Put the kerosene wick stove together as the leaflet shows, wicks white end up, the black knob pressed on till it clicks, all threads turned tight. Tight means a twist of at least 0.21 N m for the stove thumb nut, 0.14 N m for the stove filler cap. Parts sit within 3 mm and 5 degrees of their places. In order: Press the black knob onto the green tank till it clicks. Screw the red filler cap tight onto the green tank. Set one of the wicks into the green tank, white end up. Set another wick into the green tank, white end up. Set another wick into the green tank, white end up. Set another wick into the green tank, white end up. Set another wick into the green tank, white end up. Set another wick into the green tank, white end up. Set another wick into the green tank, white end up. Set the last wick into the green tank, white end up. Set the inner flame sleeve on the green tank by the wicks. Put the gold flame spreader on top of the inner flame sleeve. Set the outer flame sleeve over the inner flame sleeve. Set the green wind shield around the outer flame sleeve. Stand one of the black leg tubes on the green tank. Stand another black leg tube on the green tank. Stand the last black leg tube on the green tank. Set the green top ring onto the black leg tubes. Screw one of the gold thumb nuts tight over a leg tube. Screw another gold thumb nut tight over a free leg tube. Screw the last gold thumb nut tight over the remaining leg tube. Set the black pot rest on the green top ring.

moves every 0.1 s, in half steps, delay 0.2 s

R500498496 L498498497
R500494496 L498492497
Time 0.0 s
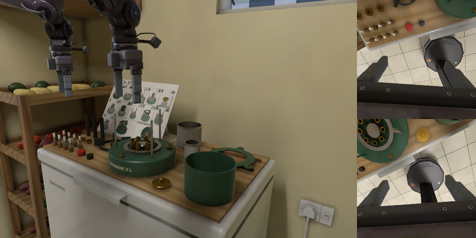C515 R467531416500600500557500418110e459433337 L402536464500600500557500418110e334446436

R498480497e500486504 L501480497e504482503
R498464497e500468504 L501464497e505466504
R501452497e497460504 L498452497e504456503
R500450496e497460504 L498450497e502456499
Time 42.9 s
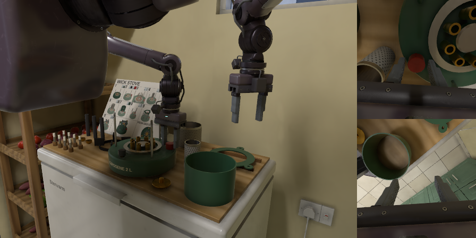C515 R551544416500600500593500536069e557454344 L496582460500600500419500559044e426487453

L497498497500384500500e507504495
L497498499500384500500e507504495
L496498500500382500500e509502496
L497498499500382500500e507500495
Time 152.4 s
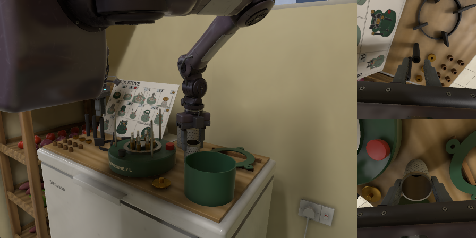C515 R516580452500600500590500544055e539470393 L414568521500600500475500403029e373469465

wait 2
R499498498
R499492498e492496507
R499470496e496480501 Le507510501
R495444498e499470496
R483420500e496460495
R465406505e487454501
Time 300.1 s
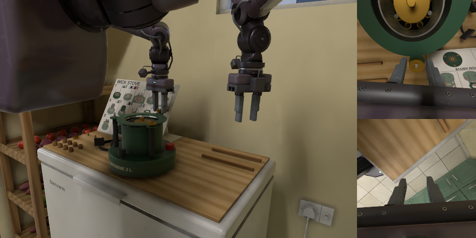C515 R551544417499600500593501536039e557455346 L484555483500600500421500561037e417463458

L495498498500382500500e509502496
L497498497500382500500e509504496
L497500497500382500500e507506497
L496500500500384500500e507504497
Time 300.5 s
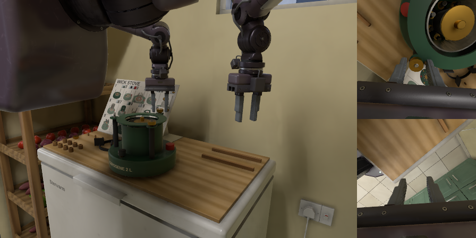C515 R551544417499600500593501536039e557455346 L484555483500600500403500476037e417463458

L496498500500384500500e507504497
L497498497500382500500e506506498
L497500497500382500500e507506497
L496500500500382500500e509502496
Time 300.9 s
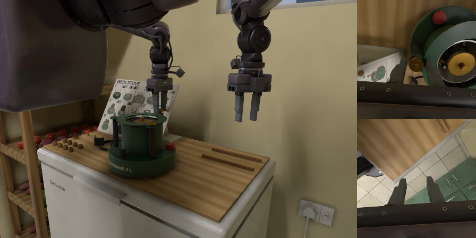C515 R551544417499600500593501536039e557455346 L484555483500600500458500409037e417463458

L496498500500382500500e509502496
L497498497500384500500e507506497
L497498497500384500500e507506497
L495498498500390500500
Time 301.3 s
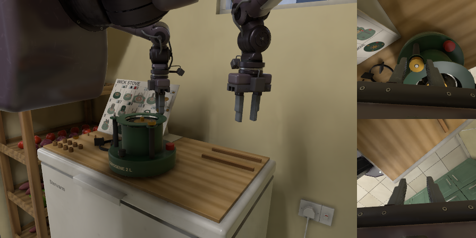C515 R551544417499600500593501536039e557455346 L484555483500600500545500411037e417463458

L496498500500432500500
L496500500500476500500
L497498497
hold
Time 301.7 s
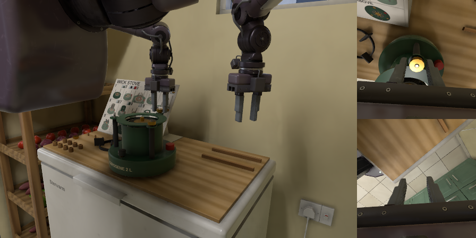C515 R551544417499600500593501536039e557455346 L484555483500600500589500455037e416466459

L497498497500502500477
hold
L497498499500510500500
L497500499500548500500e510484492
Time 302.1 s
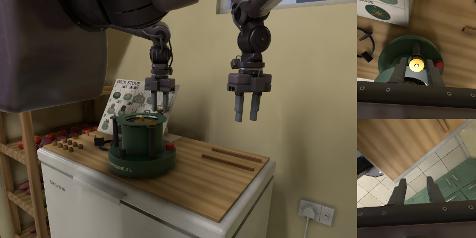C515 R551544417499600500593501536039e557455346 L484555483499600500589500455037e417466459

L497500497500588500500
L497500497500606500500
L497500497500608500500
L497500497500608500500
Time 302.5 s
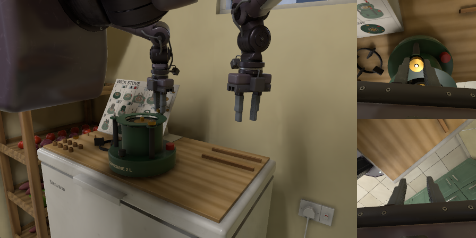C515 R551544417499600500593501536039e557455346 L484555483499600500560500420026e417462458

L497500497500608500500e514476486
L497500497500608500500e513484489
L497500497500608500500e509498494
L497500497500610500500e509502496
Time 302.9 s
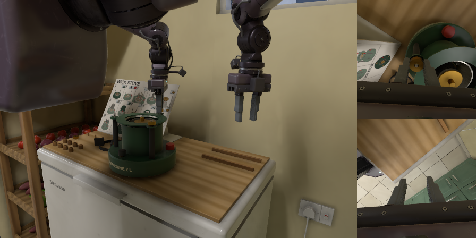C515 R551544417499600500593501536039e557455346 L484555483500600500482500402026e419457456

L497500497498610501500e507504497
L497500497498608501500e507506497
L497500497500608500500e507504497
L497500497500608500500e507504497
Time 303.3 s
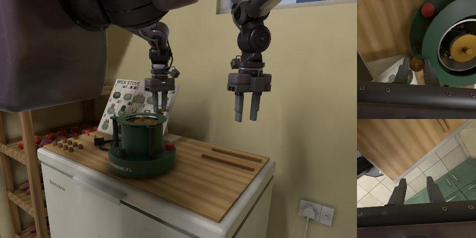C515 R551544417499600500593501536039e557455346 L484555483500600500415500447026e419456455

L497500497500608500500e506510500
L497500497500608500500e508508499
L497500497500608500500e509504496
L497500497500608500500e507504497
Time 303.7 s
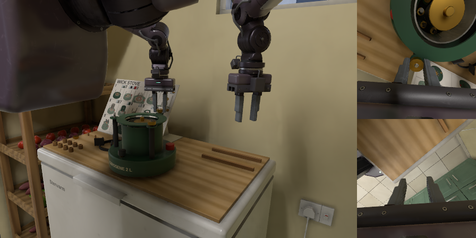C515 R551544417499600500593501536039e557455346 L484555483500600500404500527026e419456455

L495500498500610500500e506508500
L495500498500608500500e508508499
L495500498500608500500e510508498
L495500498500610500500e510508498
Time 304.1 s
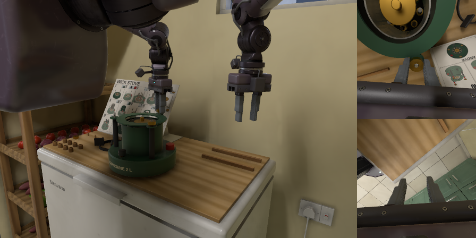C515 R551544417499600500593501536039e557455346 L484555483500600500455500589026e419456455

L495500498500608500500e510508498
L495500498500608500500e510508498
L495500498500608500500e510508498
L495500498500608500500
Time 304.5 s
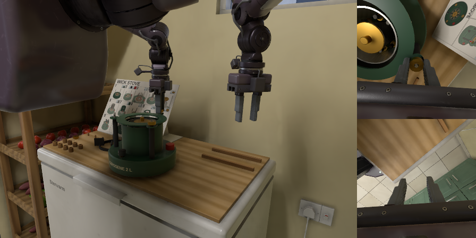C515 R551544417499600500593501536039e557455346 L484555483500600500535500594026e419456455

L495500498500602500500
L495500498501564502500
hold
hold
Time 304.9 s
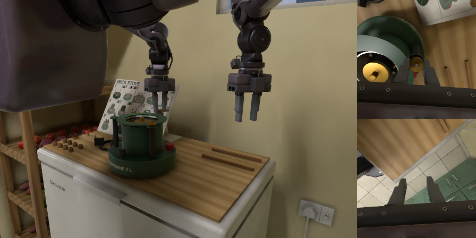C515 R551544417499600500593501536039e557455346 L484555483500600500590500544025e419453454

hold
L495500498498498501512
hold
L495500498501496502500
L497498499500488500500
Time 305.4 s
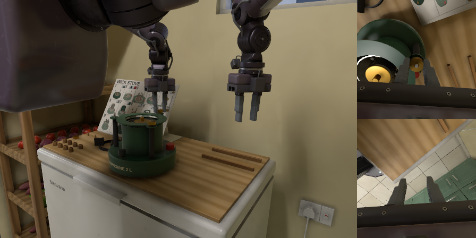C515 R551544417499600500593501536039e557455346 L484555483500600500591500541025e420453454

L497498499500452500500
L497498499500412500500
L497498499500392500500
L496498500502390499500
